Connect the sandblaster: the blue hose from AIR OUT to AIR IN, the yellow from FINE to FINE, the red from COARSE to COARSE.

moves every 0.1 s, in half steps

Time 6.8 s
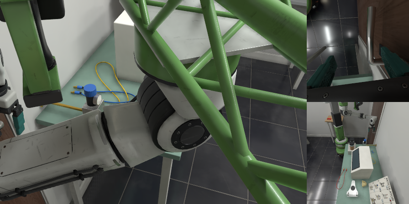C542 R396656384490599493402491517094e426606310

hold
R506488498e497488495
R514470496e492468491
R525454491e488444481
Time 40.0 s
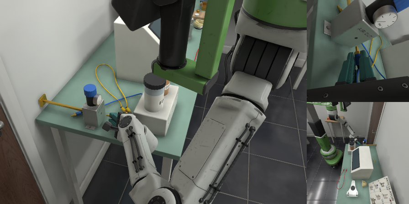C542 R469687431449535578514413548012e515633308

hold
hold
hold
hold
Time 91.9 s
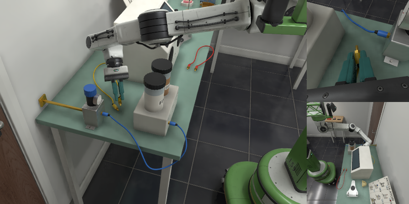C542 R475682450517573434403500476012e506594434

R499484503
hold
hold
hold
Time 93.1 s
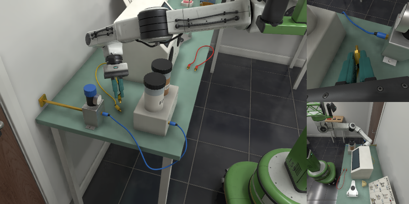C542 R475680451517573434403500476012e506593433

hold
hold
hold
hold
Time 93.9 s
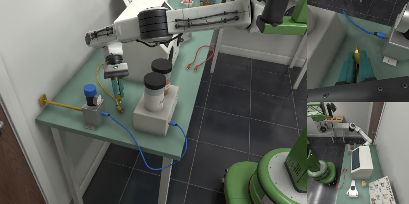C542 R475680451517573434403500476012e506593433

hold
hold
hold
hold
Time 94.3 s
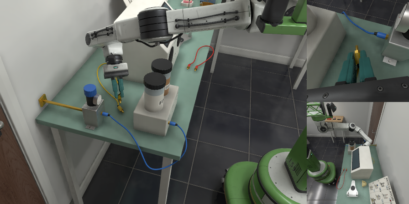C542 R475680451517573434403500476012e506593433

hold
hold
hold
hold
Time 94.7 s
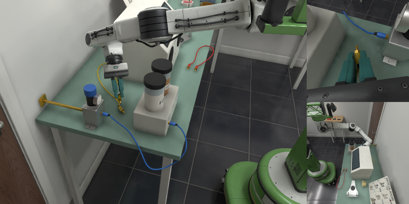C542 R475680451517573434403500476012e506593433

hold
hold
hold
hold
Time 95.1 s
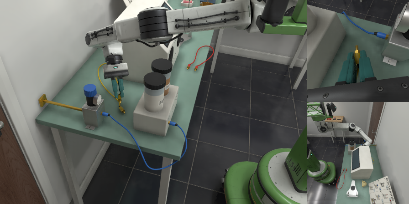C542 R475680451517573434403500476012e506593433

hold
hold
hold
hold
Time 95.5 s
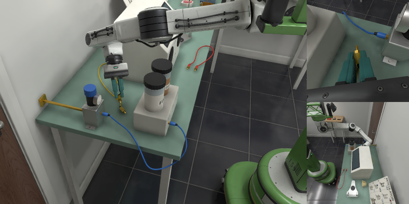C542 R475680451517573434403500476012e506593433

hold
R498472494500504500500
R499444487500508500500e496448472
R500416481500514500500e495426465
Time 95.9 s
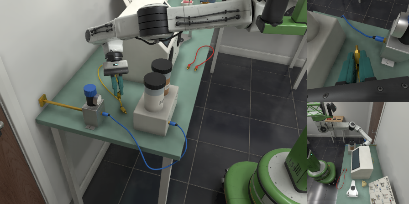C542 R474675449515573433402500479012e505588431

R499400479500518500500
R496394486500526500500
R493402497499532498500
R493420511499538498500e507426493
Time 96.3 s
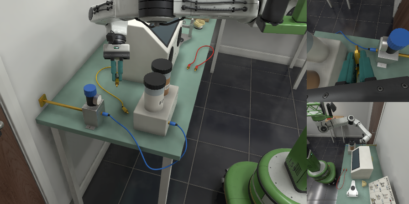C542 R474654447502573432400500497012e506571423

R492438521500540500500
R494452528500540500500
R493460530500538500500
R492466533500538500500
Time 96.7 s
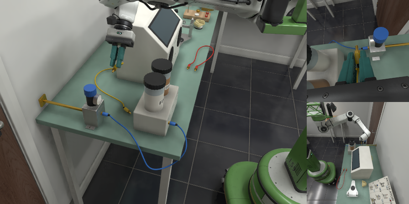C542 R472643452482573434404500526012e508559423

R491466534500540500500
R491466534500540500500e509462506
R494466535500540500500e510460505
R495466536500540500500
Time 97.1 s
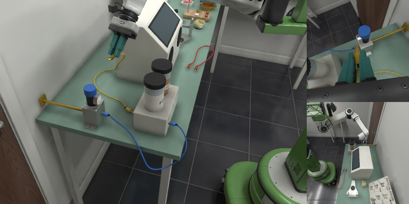C542 R470636459464573442415500553012e509551424

R495468536500538500500e508480490
R495470536500538500500e504494481
R495472536500540500500e506492480
R497474540500540500500e505496478
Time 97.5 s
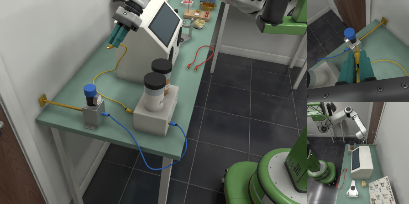C542 R469629467449573455434500575012e511548421

R498474539500540500500e504502476
R500478540500540500500e502504477
R502482541501540502500e501512476
R505486542501538502500e502510477
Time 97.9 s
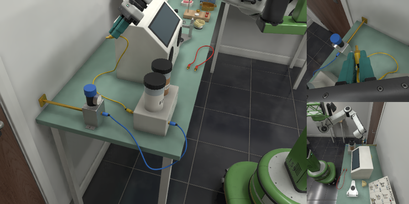C542 R469625476438573472459500591012e512549416

R505486542500538500500
R506488543500540500500
R506490543500540500500
R509492544502540499500
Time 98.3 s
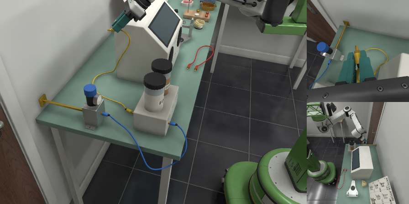C542 R470622485432573491487500599012e513549414

R509492541502538499500
R509494532500532500500
R507494526500524500500
R502496515500512500500
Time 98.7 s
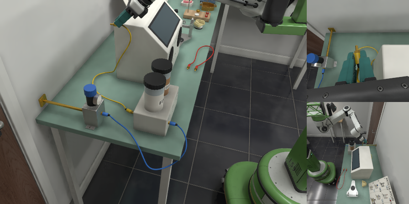C542 R471621493432573507510500599012e513549411

hold
hold
R502500499
hold
B498502499
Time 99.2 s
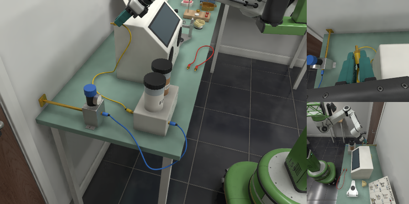C542 R471621493432573508512500599012e513549411

B494506496
B490512492
B487517489
B484521487
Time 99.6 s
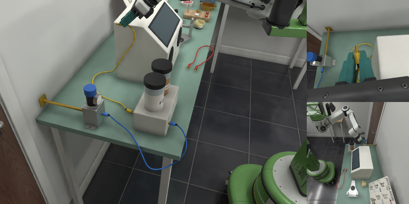C542 R478621492432573510514500599012e517549410

B481525484
B478529481
B475533479
B472536478
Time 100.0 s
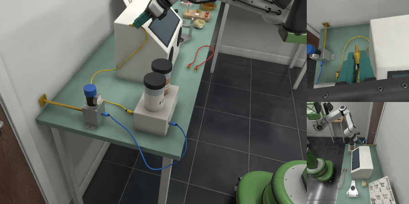C542 R491621491433573514520500598012e525549406

B470538476
B470540474
B469542474
B468542474
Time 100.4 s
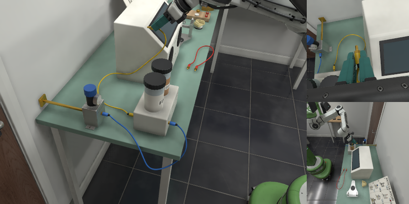C542 R509621486434573519528500596012e536549400

B468542474
B469542474
B470540474
B471538476
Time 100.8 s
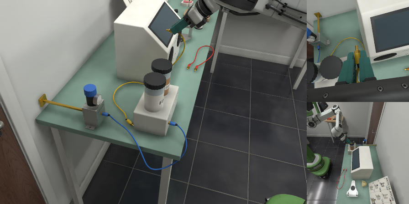C542 R527621481436573524536500593012e546549392

B472536478
B475533479
B478529481
B480525484
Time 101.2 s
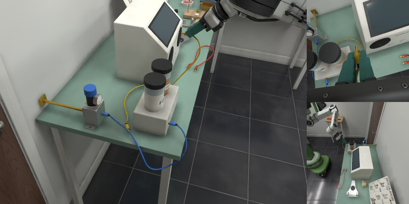C542 R540621476438573528541500591012e555549386

B483521487
B487517490
B491512493
B495506496
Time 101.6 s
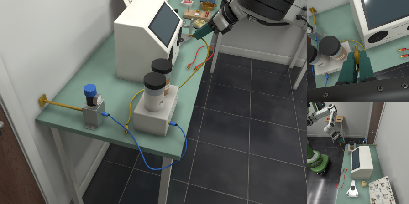C542 R546621473439573530544500590012e559549382

hold
hold
hold
hold
